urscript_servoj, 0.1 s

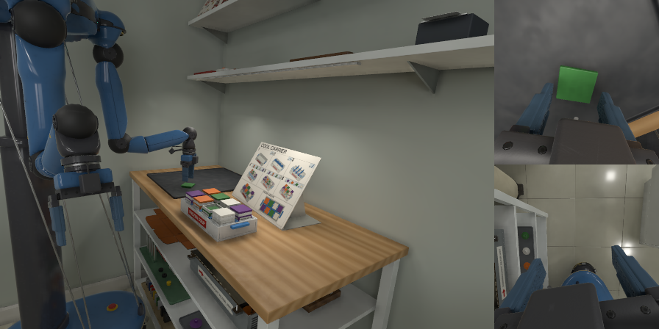R joints 50 -6 128 0 -104 0, 309 -488 966, 20 -24 -95, -76 -65 0, 94. L joints 26 0 104 0 -104 -41, 393 372 855, -1 0 -100, -26 -97 0, 64. Torso joints 739. Base. Camera 563 -1026 1232, 9 97 -20, 99 -8 6
servoj([0.8706, -0.1048, 2.2422, -0.0023, -1.8227, -0.0025]) # right
rq_move(0) # right
servoj([0.4605, -0.0076, 1.8152, -0.0019, -1.8160, -0.7213]) # left
rq_move(82) # left
set_torso([0.739])
set_base([0.000, 0.000, 0.0000])

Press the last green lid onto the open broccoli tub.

servoj([0.4624, -0.0121, 1.8102, 0.0000, -1.7974, -0.7172]) # left
set_base([0.000, 0.000, -0.0002])
